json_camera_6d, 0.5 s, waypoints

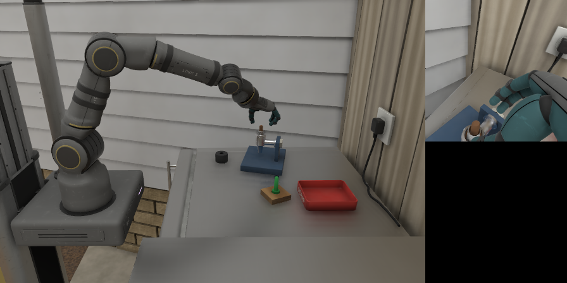R 154 -65 1034, 1 59 81, 100 0 -1, 43, tips 13 11 105, 18 68 106, 3 67 105. Base. Camera 501, -1 -92 -39
{"arm": {"position": [0.154, -0.065, 1.034], "rotation": [0.006, -0.810, 0.586, 1.000, -0.003, -0.015], "gripper": 0.043, "thumb": [0.013, 0.011, 0.105], "index": [0.018, 0.068, 0.106], "middle": [0.003, 0.067, 0.105]}, "base": [0.000, 0.000, 0.000]}

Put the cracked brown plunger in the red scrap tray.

{"arm": {"position": [0.155, -0.048, 1.056], "rotation": [0.005, -0.810, 0.586, 1.000, -0.003, -0.013], "gripper": 0.024, "thumb": [0.013, 0.023, 0.104], "index": [0.018, 0.057, 0.105], "middle": [0.003, 0.060, 0.105]}, "base": [0.000, 0.000, 0.000]}
